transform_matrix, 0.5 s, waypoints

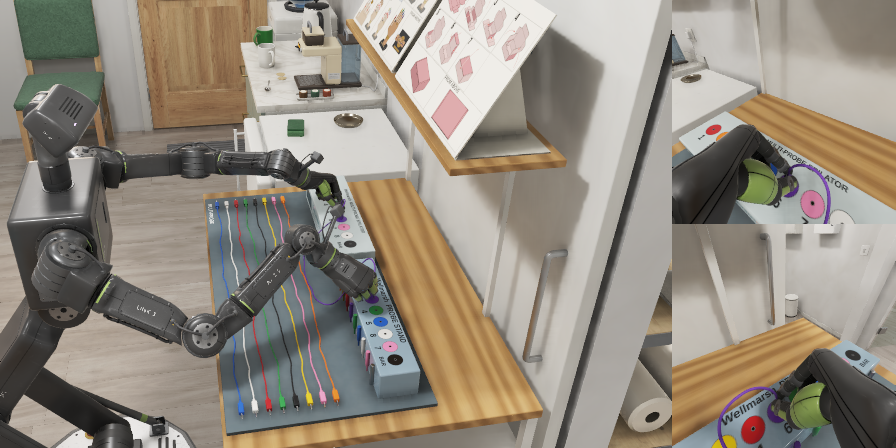R 707 -192 122, 46 36 -81, 61 -79 0, 0, tips 16 38 125, 17 53 126, 7 44 67, -10 42 60, -21 40 55. L 708 178 118, 46 -36 -81, -62 -79 0, 0, tips 16 -38 125, 17 -54 126, 6 -43 67, -10 -41 60, -22 -40 54. Base. Camera 342 -1471 1148, 18 82 -54, 98 -20 2
right matrix: 0.643 0.613 0.460 0.707 0.499 -0.790 0.355 -0.192 0.581 0.001 -0.814 0.122; gripper: 0.000; thumb: 0.016 0.038 0.125; index: 0.017 0.053 0.126; middle: 0.007 0.044 0.067; ring: -0.010 0.042 0.060; little: -0.021 0.040 0.055
left matrix: 0.643 -0.615 0.456 0.708 -0.500 -0.788 -0.359 0.178 0.580 0.002 -0.815 0.118; gripper: 0.000; thumb: 0.016 -0.038 0.125; index: 0.017 -0.054 0.126; middle: 0.006 -0.043 0.067; ring: -0.010 -0.041 0.060; little: -0.022 -0.040 0.054
base: 0.000 0.000 0.000

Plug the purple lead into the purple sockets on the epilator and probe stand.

right matrix: 0.647 0.623 0.441 0.703 0.520 -0.783 0.342 -0.195 0.558 0.009 -0.830 0.124; gripper: 0.008; thumb: 0.015 0.030 0.124; index: 0.016 0.063 0.126; middle: 0.007 0.044 0.074; ring: -0.010 0.039 0.064; little: -0.021 0.039 0.059
left matrix: 0.646 -0.627 0.436 0.704 -0.523 -0.779 -0.345 0.181 0.556 -0.005 -0.831 0.124; gripper: 0.009; thumb: 0.015 -0.031 0.124; index: 0.014 -0.066 0.126; middle: 0.006 -0.043 0.074; ring: -0.010 -0.041 0.064; little: -0.021 -0.038 0.058
